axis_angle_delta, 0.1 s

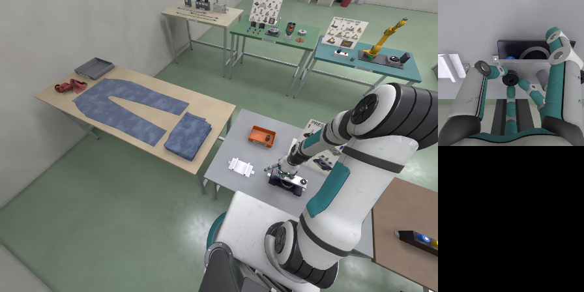R 446 10 966, 0 -1 -100, -81 -58 1, 30, tips 0 -24 146, 89 -29 145, 13 18 146, -13 19 146, -89 -29 145. Base. Camera 4 216 1790, 46 22 -86, 42 -91 0

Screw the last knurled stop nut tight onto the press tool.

position: 0.1 0.0 0.1; rotation: 0.00 0.00 1.00 26.0; gripper: 3.4; thumb: 0.0 -0.2 0.0; index: 0.0 0.0 0.0; middle: 0.1 0.2 0.0; ring: -0.1 0.2 0.0; little: 0.0 0.0 0.0
base: 0.0 0.0 0.0
